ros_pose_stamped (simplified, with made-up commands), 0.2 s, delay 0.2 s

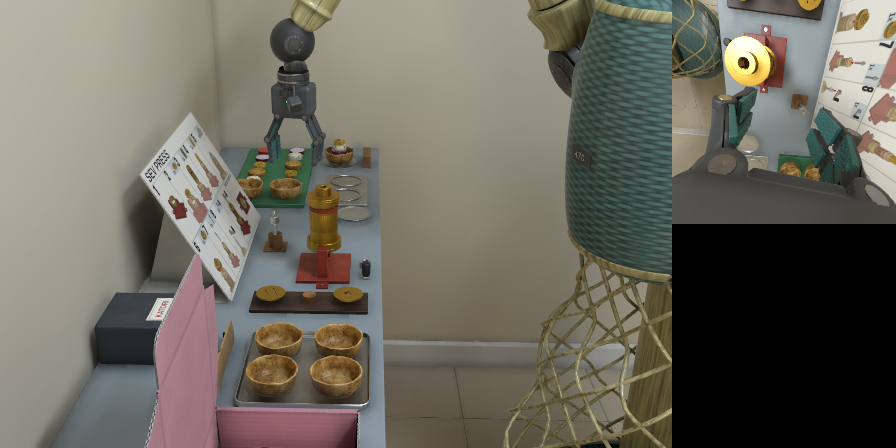R 654 -324 235, 0 0 -100, 89 -46 0, 76. Base. Camera 938 1152 735, -22 -89 -40, -97 24 -1
pose: {position: {x: 0.6542, y: -0.3239, z: 0.2349}, orientation: {x: 0.853, y: 0.521, z: 0.000, w: 0.000}}
gripper: {position: 0.0759}
base: {forward: 0.0000, left: 0.0000, turn_left: 0.000}

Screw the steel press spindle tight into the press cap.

pose: {position: {x: 0.6852, y: -0.3755, z: 0.1860}, orientation: {x: 0.536, y: 0.844, z: -0.001, w: 0.003}}
